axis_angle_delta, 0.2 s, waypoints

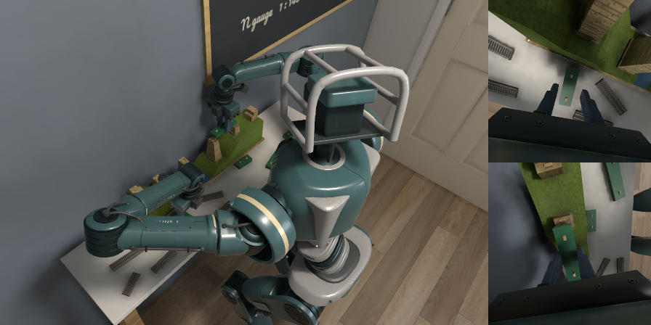R 462 -102 161, 0 0 -100, -100 -1 0, 27. L 351 191 58, 19 3 -98, 16 -99 0, 42. Base. Camera -199 566 1034, 42 -51 -75, -74 -67 3

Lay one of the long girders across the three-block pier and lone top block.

right position: 0.0 0.0 -0.9; gripper: 0.0
left position: 0.0 0.0 0.0
base: 0.0 0.0 0.0
